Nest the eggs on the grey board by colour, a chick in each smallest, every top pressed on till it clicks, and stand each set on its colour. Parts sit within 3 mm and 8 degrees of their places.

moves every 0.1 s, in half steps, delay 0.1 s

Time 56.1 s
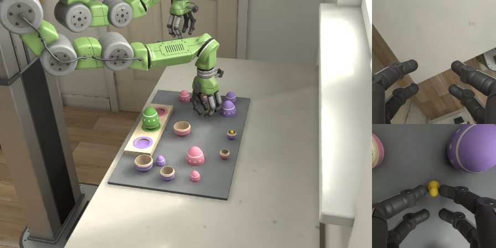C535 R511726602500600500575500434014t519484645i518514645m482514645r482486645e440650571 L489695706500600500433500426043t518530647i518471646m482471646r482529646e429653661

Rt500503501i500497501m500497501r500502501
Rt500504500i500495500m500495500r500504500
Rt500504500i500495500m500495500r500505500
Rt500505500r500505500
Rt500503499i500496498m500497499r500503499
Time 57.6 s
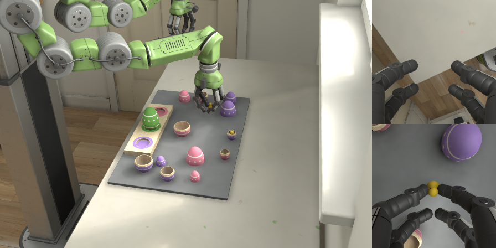C535 R514715588500600500594500467009t519487647i518512646m482508645r482490645e440648563 L488695706500600500433500426043t518530647i518471646m482471646r482529646e429653661

R525486395500452500500
R525492395498452501500
R525494395498450501500e522506458 Le503498501
R524496393500452500500
R525498395499452498500
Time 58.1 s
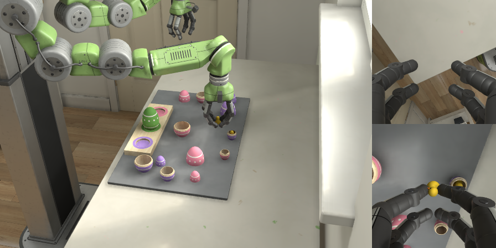C535 R522712557499600501599500515009t519487647i518512646m482508645r482490645e445649551 L488696706500600500433500426043t518530647i518471646m482471646r482529646e429653661

R524498402499454498500
R519498411500456500500
R515498430500458500500
R510498453499460498500
R504498476499476498500
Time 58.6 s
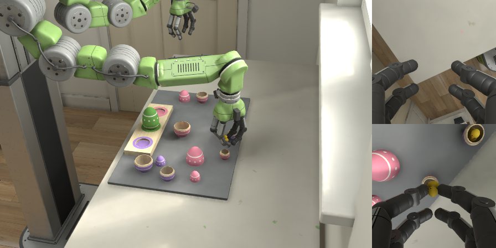C535 R527712537499600501587500550009t519487647i518512646m482508645r482490645e450647542 L489695706500600500433500426043t518530647i518471646m482471646r482529646e429653661

R498498492499492498500
hold
hold
hold
hold
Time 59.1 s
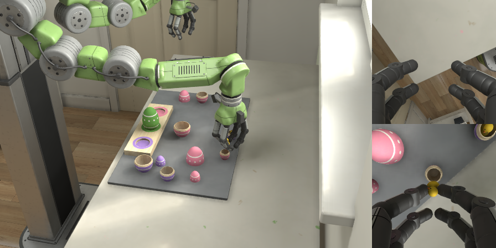C535 R527712535500600500583500556009t519487647i518512646m482508645r482490645e450648542 L488695706500600500433500426043t518530647i518471646m482471646r482529646e429653661

R495518507
R489536514
R490530511
R495514504
R497514499
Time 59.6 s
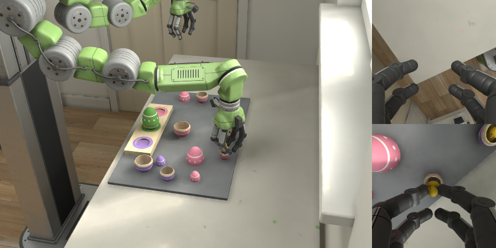C535 R526718538500600500583500556009t519487647i518512646m482508645r482490645e449650543 L488695706500600500433500426043t518530647i518471646m482471646r482529646e429653661

R497524499
R497518499
hold
hold
hold
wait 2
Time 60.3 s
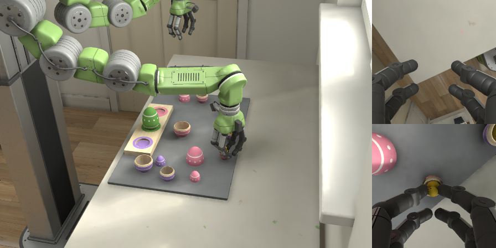C535 R526721538500600500583500556009t519487647i518512646m482508645r482490645e449651543 L488695706500600500433500426043t518530647i518471646m482471646r482529646e429653661

R496498497
Ri500497499
hold
hold
R497498499500498500500t500501499i500499500
R497498499500496500500t500499500i500499500
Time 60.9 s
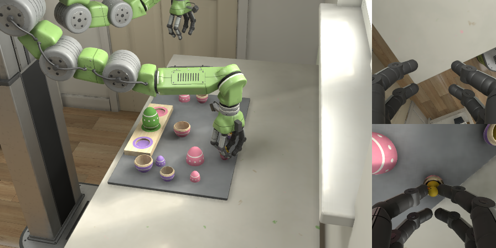C535 R526721538500600500582500557010t519486646i518512647m482508645r482490645e449651543 L488695706500600500433500426043t518530647i518471646m482471646r482529646e429653661

Ri500501500m500501500r500499500
R498498501500498500500t500498500i500502500m500502500r500498500
R498498501500496500500t500498500i500503500m500503500r500497500
R497498499500496500500t500496500i500504500m500506500r500495500
R497496499500496500500t500492500i500509500m500512501r500489501
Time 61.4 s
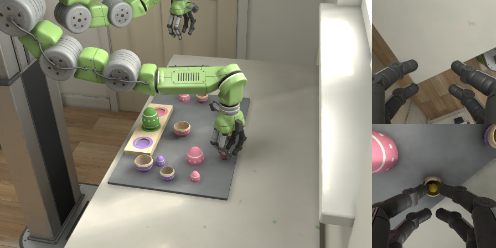C535 R526721538500600500581500559016t519483647i518515647m482511645r482487645e449651543 L488695706500600500433500426043t518530647i518471646m482471646r482529646e429653661

R497490499500494500500t500488500i500513500m500517501r500485501
R488476499500484500500m500514501
R472466498500472500500r500492500
R443464497500462500500
R418470495500454500500
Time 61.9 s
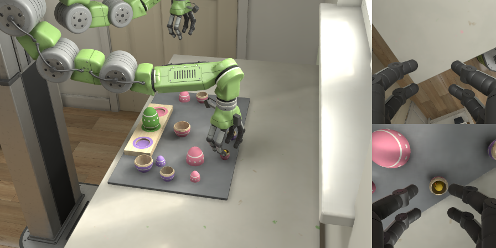C535 R521715538500600500568500573040t519472647i518528647m482527646r482472646e443654543 L489695706500600500433500426043t518530647i518471646m482471646r482529646e429653661

R401478497500448500500i500501500
R396486497501446502500
R395494495501444502500
R397500494501444502500
R397504494499446503500
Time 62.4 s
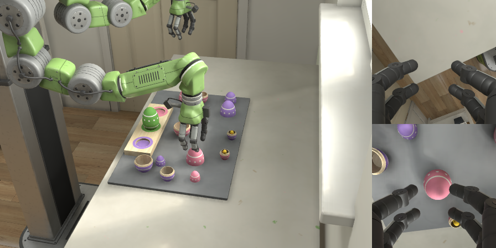C535 R491712537501600500520500598041t519471647i518528647m482528646r482472646e418664544 L488695706500600500433500426043t518530647i518471646m482471646r482529646e429653661

R403504496499448503500
R420508496499450503500
R445512498500454504500
R472510498502472504500
R490504498501490502500
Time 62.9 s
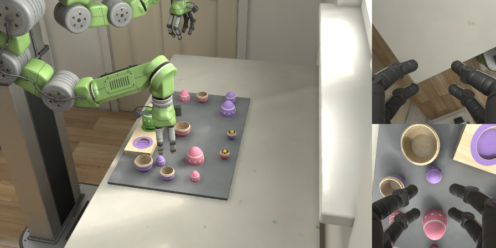C535 R477713537500600500484500599041t519471647i518528647m482528646r482472646e402668545 L488695706500600500433500426043t518530647i518471646m482471646r482529646e429653661

hold
hold
R497540499
R497576499
R497570499
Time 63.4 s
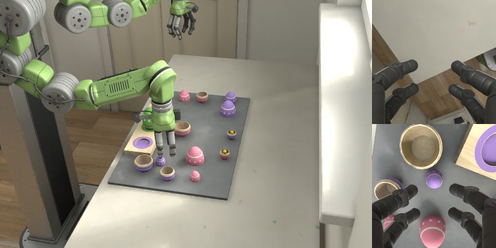C535 R477722537499600500484500599041t519471647i518528647m482528646r482472646e401672545 L488695706500600500433500426043t518530647i518471646m482471646r482529646e429653661

R497542499
R497520499
hold
hold
hold
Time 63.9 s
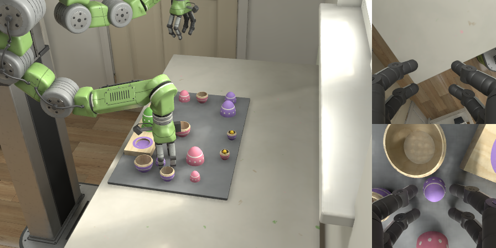C535 R476727537500600500484500599041t519471647i518528647m482528646r482472646e401674546 L488695706500600500433500426043t518530647i518471646m482471646r482529646e429653661

Rt500503500i500497500m500498500r500502500
Rt500508500i500491500m500492500r500508500
Rt500512500i500488500m500489500r500511500
Rt500512500i500488500m500489500r500511500
Rt500501500i500498499m500499500r500501500
Rt500503498i500493497m500498499r500503499
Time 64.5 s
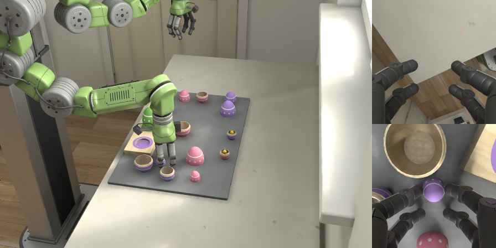C535 R476727537500600500484500599026t519480648i518522648m482517646r482482646e401674546 L488695706500600500433500426043t518530647i518471646m482471646r482529646e429653661

Rr500501498
R500496500t500508497i500490497m500494498r500506498
R500488500500504500500t500508498
R503472501500516500500
R508458503500528500500
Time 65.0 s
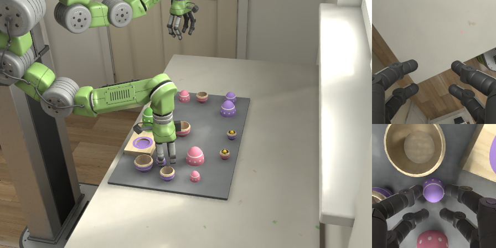C535 R477726537500600500486500599025t519480647i518521647m482514644r482486644e401673546 L488695706500600500433500426043t518530647i518471646m482471646r482529646e429653661

R526448512500538500500
R548444521500544500500
R576454532500548500500
R594470539500550500500
R604484545502552499500
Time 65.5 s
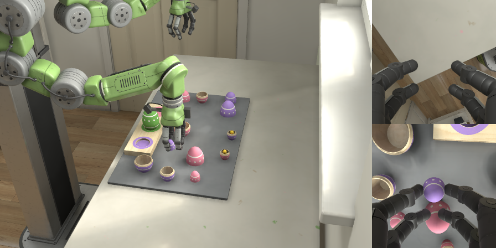C535 R490714542499600500525500597025t519480647i518521647m482513644r482487644e417663546 L488695706500600500433500426043t518530647i518471646m482471646r482529646e429653661

R608492548501552497500
R609496547499552498500
R609496547499552498500
R604498545500550496500
R595498541500548496500
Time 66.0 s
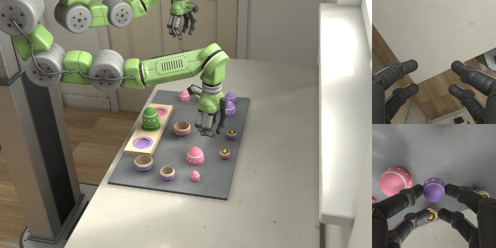C535 R519712555498600500567502574025t519480647i518521647m482513644r482487644e445649551 L489695706500600500433500426043t518530647i518471646m482471646r482529646e429653661

R576498532500546496500
R553498521500542496500
R525500510501526497500
hold
hold
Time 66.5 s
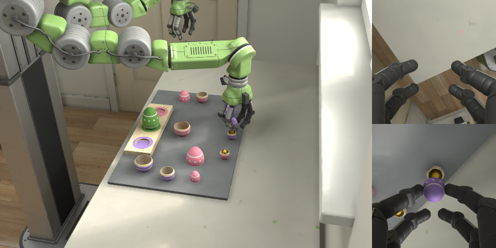C535 R534712561499600500587501548025t519480647i518521647m482513644r482487644e458638554 L489695706500600500433500426043t518530647i518471646m482471646r482529646e429653661

hold
R492520506
R489538514
R490536511
R496520502
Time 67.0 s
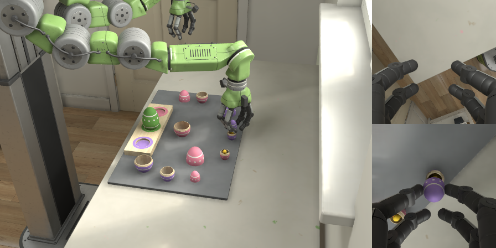C535 R533717563499600500587501549025t519480647i518521647m482513644r482487644e457641555 L488695706500600500433500426043t518530647i518471646m482471646r482529646e429653661

R497516499
R496516497
R497514499
R496510497
R495506498
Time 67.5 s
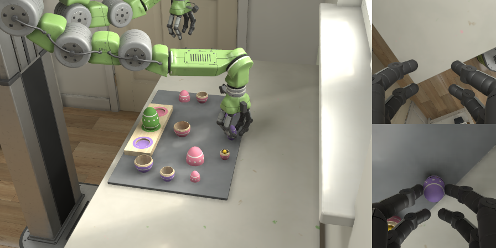C535 R533722563500600500587500549025t519480647i518521647m482513644r482487644e458641555 L488695706500600500433500426043t518530647i518471646m482471646r482529646e429653661

R495504498
hold
hold
R495506498t500513496i500481494m500492497r500508497
R493510499t500521491i500470487m500480491r500520491
